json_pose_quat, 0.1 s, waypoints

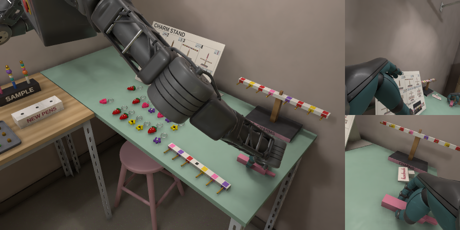R 411 -505 17, -9 29 -95, 95 32 1, 17, tips 15 31 124, 23 62 125, 6 62 125, -10 40 60. L 242 254 311, 15 -84 -52, -92 7 -38, 96, tips 15 12 123, 21 -106 124, 4 -106 125, -13 -107 122. Base. Camera -165 -914 724, 42 67 -61, 85 -53 0
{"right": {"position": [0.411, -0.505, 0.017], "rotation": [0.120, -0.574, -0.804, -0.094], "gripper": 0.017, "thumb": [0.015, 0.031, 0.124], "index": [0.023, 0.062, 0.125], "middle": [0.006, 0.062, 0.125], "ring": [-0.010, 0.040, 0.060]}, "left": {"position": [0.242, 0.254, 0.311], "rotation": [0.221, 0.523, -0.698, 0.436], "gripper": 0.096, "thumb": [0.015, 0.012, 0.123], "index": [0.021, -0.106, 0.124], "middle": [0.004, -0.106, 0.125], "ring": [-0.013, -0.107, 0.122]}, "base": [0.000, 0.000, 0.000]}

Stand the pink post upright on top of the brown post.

{"right": {"position": [0.411, -0.506, 0.017], "rotation": [0.119, -0.575, -0.804, -0.093], "gripper": 0.001, "thumb": [0.017, 0.049, 0.118], "index": [0.023, 0.052, 0.122], "middle": [0.006, 0.054, 0.121], "ring": [-0.010, 0.041, 0.057]}, "left": {"position": [0.241, 0.254, 0.311], "rotation": [0.217, 0.525, -0.699, 0.435]}, "base": [0.000, 0.000, -0.001]}
